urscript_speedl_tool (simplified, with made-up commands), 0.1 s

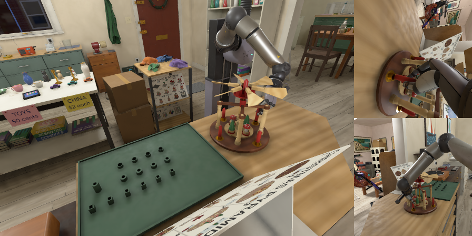R 332 403 634, -52 85 10, -16 2 -99, 4, tips 14 26 105, 14 48 106, 5 37 58, -8 35 51. Base. Camera 485, -4 54 84, 100 7 0

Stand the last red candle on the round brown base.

speedl(in_tool([0.011, 0.002, 0.021, 0.00, 0.00, 0.00]), a=5)
rq_move(255)
set_thumb([-0.017, 0.000, 0.001])
set_index([0.000, 0.000, 0.000])
set_middle([0.000, 0.000, 0.000])
set_ring([0.000, 0.000, 0.000])
set_base([0.000, 0.000, 0.00])
